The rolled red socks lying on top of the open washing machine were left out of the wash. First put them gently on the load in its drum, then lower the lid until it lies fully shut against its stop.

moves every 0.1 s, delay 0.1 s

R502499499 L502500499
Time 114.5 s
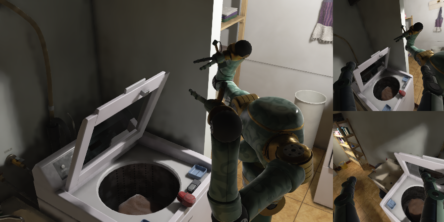C529 R529620556406529482485512598083t500451596i500549597e561657601 L527600454492507599596526506083t500550596i500451597e538660409

R502502499 L502502499
R502509500e494510499 L502509499e502509498
R502517500e490518498 L502517500e503517497
R501521499e490522498 L501522500e503522497
R501521499e492521498 L502521499e502521498
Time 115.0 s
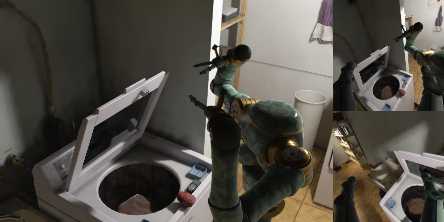C529 R529627556406529482485512598083t500450596i500549597e558663600 L527608454492507599596526506083t500550596i500451597e539667408

R502518499e494518499 L502517499e501518499
R503516499e495516499 L502516499e501517498
R502517500e494517499 L502517499e501518498
R502514500e496515499 L502515500e499515499
R502507499e497507500 L502507500
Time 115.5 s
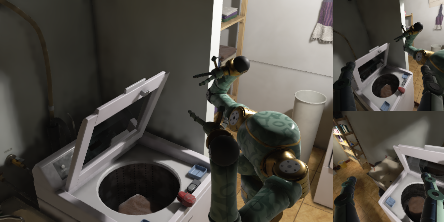C529 R529636556406529482485512598083t500450596i500549597e555673600 L527617454492507599596526506083t500550596i500451597e539676407

hold
hold
hold
hold
hold
R501500499500499500500
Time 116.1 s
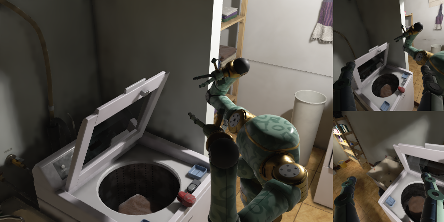C529 R529637556406529482485512598083t500450596i500549597e554673600 L527618454492507599596526506083t500550596i500451597e539676407

R498502495499496499500
R495504490496492497500
R492506484494487495500
R489508478491483493500
R488510474487479491500e495519496
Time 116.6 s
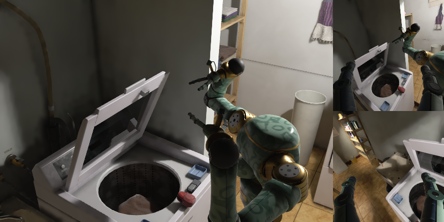C529 R525640549414534462468522592083t500450596i500549597e552677598 L527618454492507599596526506083t500550596i500451597e539676407

R488511471482476489500e494524494
R490510469477474488500e495527492
R491507470471474486500e498531491
R490504474465475483500e502534490
R488502480459478481500e507537488
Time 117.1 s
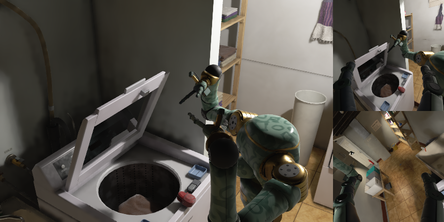C529 R519644533452519415445569546083t500450596i500549597e551693594 L527618454492507599596526506083t500550596i500451597e539676407

R483500490453482478500e512539486
R476501502449488475500e517539484
R467507514447495472500e522538482
R459520525446502469500e528536480
R453537535446509465500e534532479 L502500499
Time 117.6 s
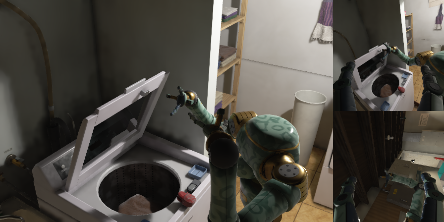C529 R502648536459452423485587453083t500450596i500549597e561714585 L527618454492507599596526506083t500550596i500451597e539676407

R453558542449515461500e538528478
R460580545453520458500e541523477
R473600543457523457500e544517477
R491613538462526455500e544511477
R510621529467526453500e543506478
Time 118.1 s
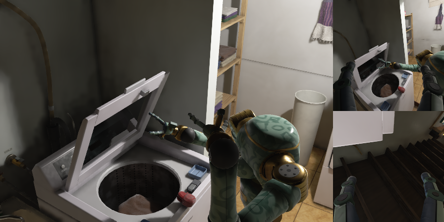C529 R484695561405470495499520402083t500450596i500549597e585725572 L527618454492507599596526506083t500550596i500451597e539677407

R530620519472525454500e541501478
R546611510477523456500e538498479
R557599501480520458500e534495480
R563583495484518462500
R563566491487515466500
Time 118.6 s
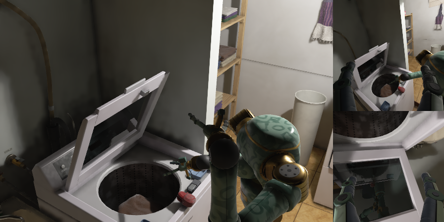C529 R509755565421553530461494408083t500450596i500549597e605724559 L527618453492507599596526506083t500550596i500451597e539677407

R558550489490512471500
R548535489492509477500
R535523491494506484500
R522513495497503491500
R510505499499502496500
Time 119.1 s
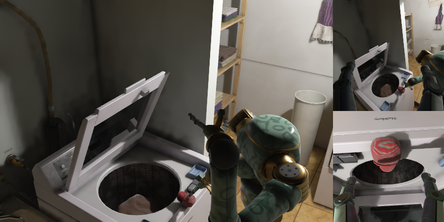C529 R533774560452582531446500416083t500450596i500549597e613721554 L527618453492507599596526506083t500550596i500451597e539677407

hold
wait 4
R501499501
hold
hold
R495511504t500502500i500497500
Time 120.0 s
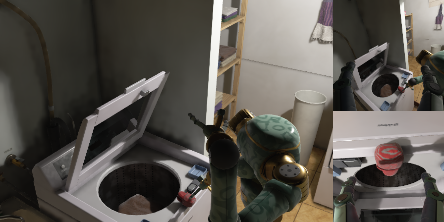C529 R533774560453583531445500416083t500450596i500549597e613721554 L527618453492507599596526506083t500550596i500451597e539677407

R488522508500499500500t500505500i500495500
R486524509t500505500
R488523508t500504500i500496500
R491520507t500504500i500496500
R492515505i500496500
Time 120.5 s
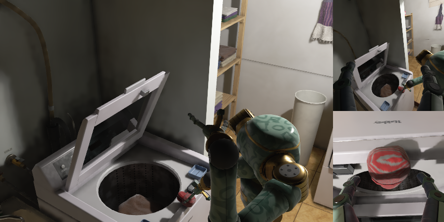C529 R527786564453583531446500416074t500457597i500542597e605726556 L527618453492507599596526506083t500550596i500451597e539677407

R496508503t500503500i500496500
Rt500503500i500496500
Ri500496500
Rt500503500i500496500
Ri500496500
Rt500503500i500496500
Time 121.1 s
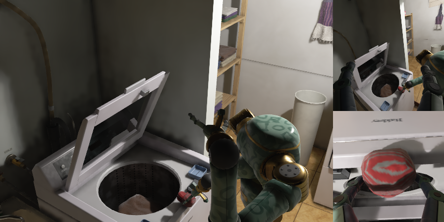C529 R525788565453583530446500416062t500463597i500535597e603727556 L527618453492507599596526506083t500550596i500451597e539677407

Rt500500499i500496500
Rt500497500i500496500
Ri500496500
Ri500495500
R501493500i500495500
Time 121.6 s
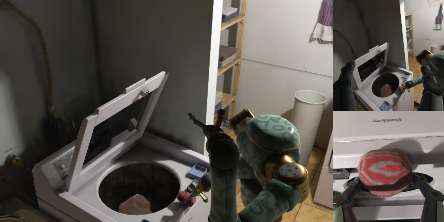C529 R525788565453583530446500416059t500460597i500530597e603727556 L527618453492507599596526506083t500550596i500451597e539677407

R501481500i500495500
R498469503i500495500
R492461507i500495500
R481464513i500495500
R468477521500501501500i500495500
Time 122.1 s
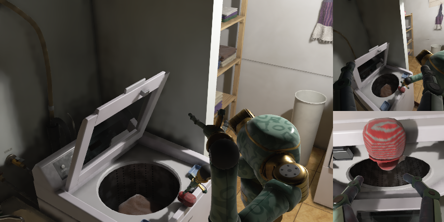C529 R521772567453583530446500416052t500460597i500523597e602724562 L527618453492507599596526506083t500550596i500451597e539677407

R458489527i500495500
R455496529500501501500i500495500
R456498529i500495500
R456499529500501501500i500494500
R456499529501501501500i500494500
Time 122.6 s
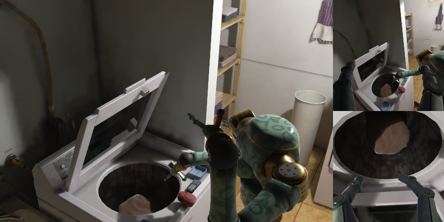C529 R496770583452582531444499417045t500460597i500516597e580726571 L527618454492507599596526506083t500550596i500451597e539677407

R456499529501501501500i500494500e454499504
R458499527i500494500
R461499525500501501500i500494500
R466499523i500494500
R471499519i500494500
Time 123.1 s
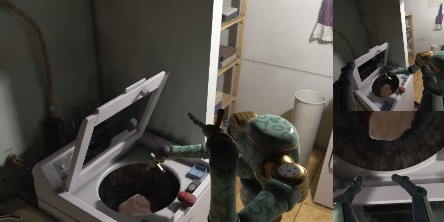C529 R473770598452581533443499418036t500460597i500507597e556723573 L527618454492507599596526506083t500550596i500451597e539677407

R480498513i500494500
R491498506t500513500i500490495
Rt500509500i500497500
Rt500508499
Rt500504500i500502502
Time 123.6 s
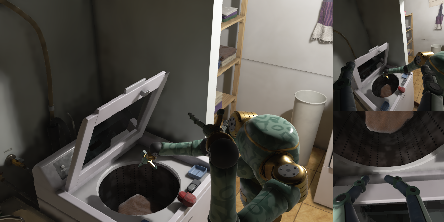C529 R468770602452581533443499418020t500470597i500500597e549721573 L527618454492507599596526506083t500550596i500451597e539677407

Rt500505500i500501500
Rt500505500
R502499498t500505500
Rt500505500
Rt500505500
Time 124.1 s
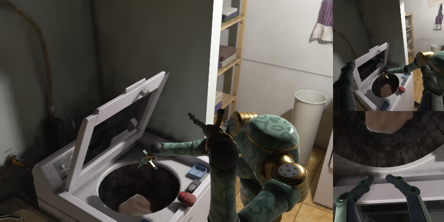C529 R468770601452581533443499418013t500478597i500501597e549721572 L527618454492507599596526506083t500550596i500451597e539677407

Rt500505500
Rt500505500
Rt500505500
Rt500506500
Rt500506500
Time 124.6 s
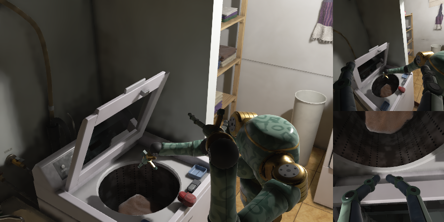C529 R468770601452581533443499418005t500486597i500501597e549721572 L527618454492507599596526506083t500550596i500451597e539677407

R505499497t500498500i500514500
R515500491t500484500i500527500
R526501484t500472500i500537500
R535502479t500469500i500537500
R540502476
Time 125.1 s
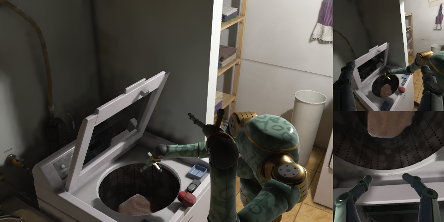C529 R478770595452581533443499418064t500461598i500536599e561724573 L527618454492507599596526506083t500550596i500451597e539677407

R541502474500500499500t500489498i500513498
R541502474500499499500e539507492
R542502474
R542502474
R542502474
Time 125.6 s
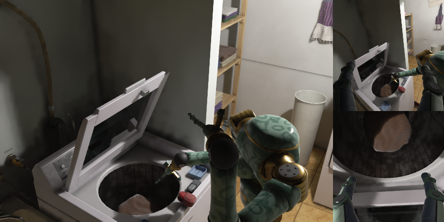C529 R500772580452582532444500417083t500451596i500549597e583727569 L527618454492507599596526506083t500550596i500451597e539677407

R542502474500499499500
R541503474
R539503475
R536502478
R533501481
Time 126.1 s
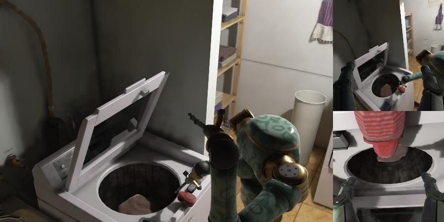C529 R522773567453582532444500417083t500450596i500549597e603725561 L527618453492507599596526506083t500550596i500451597e539677407

R528502483
R523502486499499499500
R519501489
R514500492
R508500496
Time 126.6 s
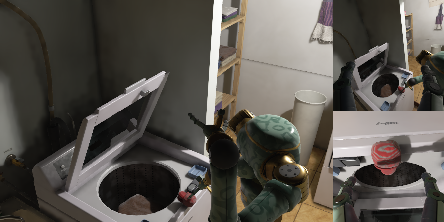C529 R533774559453583531445500416083t500450596i500549597e613721555 L527618453492507599596526506083t500550596i500451597e539677407

hold
hold
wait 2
R501500501
R501500502
hold
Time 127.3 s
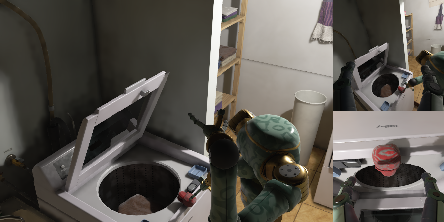C529 R534774559453583531445500416083t500450596i500549597e614720555 L527618453492507599596526506083t500550596i500451597e539677407

hold
R495512505t500501500i500498500
R488523509t500506500i500495500
R486526511i500495500
R487524510t500506500i500495500
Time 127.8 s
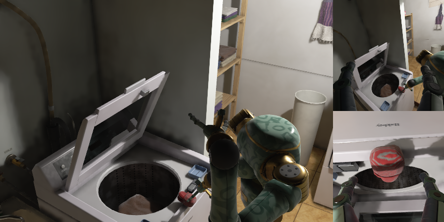C529 R529782562453583531445500416079t500455596i500545597e608724556 L527618453492507599596526506083t500550596i500451597e539677407

R490520508t500504500i500495500
R492515506t500503500i500495500
R496508504t500503500i500495500
Ri500495500
Rt500503500i500495500
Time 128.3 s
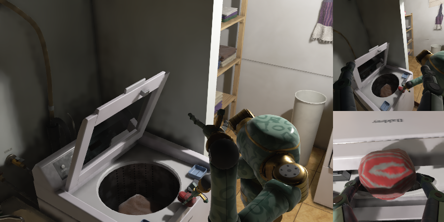C529 R526789565453583531445500416066t500461596i500537597e603727557 L527618453492507599596526506083t500550596i500451597e539677407

R501500500t500503500i500495500
Rt500498500i500495500
Ri500495500
Ri500495500
Ri500495500
